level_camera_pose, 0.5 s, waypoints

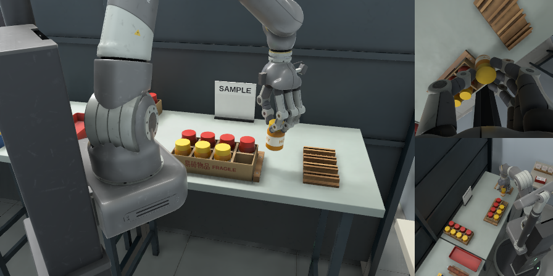R 195 428 887, 2 100 -4, 50 -4 -87, 39, tips 0 -28 175, 30 21 176, 0 35 179, -30 21 176. Camera 591, 0 48 88, 100 1 0
R549607472502600496550496413039t500500500i500500500m500500500r500500500

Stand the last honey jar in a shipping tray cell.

R527603465504600493550492414025t500510497i500499500m500483496r500499500
